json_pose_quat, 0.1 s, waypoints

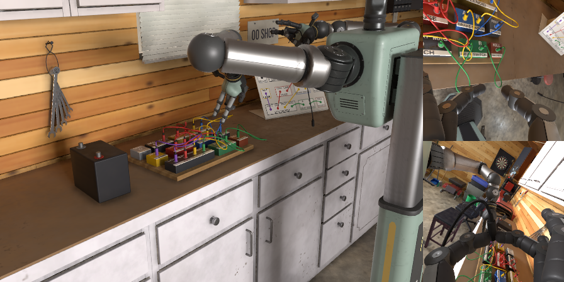R 432 -132 474, -1 100 -9, 82 6 57, 5, tips 0 -13 128, 23 78 145, 0 10 130, -23 78 145. L 501 110 261, 33 -52 -79, -14 -86 50, 23, tips 0 21 145, 23 -98 133, 0 -20 147, -23 -103 129. Base. Camera -486 1307 658, 64 -69 -33, -73 -68 -2
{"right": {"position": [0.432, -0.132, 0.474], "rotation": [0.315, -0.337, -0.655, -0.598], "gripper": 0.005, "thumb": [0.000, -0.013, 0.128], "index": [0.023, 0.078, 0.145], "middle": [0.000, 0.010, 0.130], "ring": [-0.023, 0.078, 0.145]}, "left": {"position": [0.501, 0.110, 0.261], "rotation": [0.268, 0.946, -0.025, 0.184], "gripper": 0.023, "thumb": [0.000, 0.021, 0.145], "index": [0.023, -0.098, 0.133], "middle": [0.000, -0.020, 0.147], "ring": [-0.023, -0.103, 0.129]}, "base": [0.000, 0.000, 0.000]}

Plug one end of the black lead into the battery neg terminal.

{"right": {"position": [0.432, -0.129, 0.475], "rotation": [0.315, -0.338, -0.655, -0.598], "gripper": 0.000, "thumb": [0.000, -0.005, 0.124], "middle": [0.000, -0.003, 0.122], "ring": [-0.023, 0.077, 0.145]}, "left": {"position": [0.501, 0.112, 0.260], "rotation": [0.267, 0.946, -0.026, 0.184], "gripper": 0.024, "index": [0.023, -0.103, 0.129], "middle": [0.000, -0.021, 0.146], "ring": [-0.023, -0.103, 0.128]}, "base": [0.002, -0.012, -0.042]}
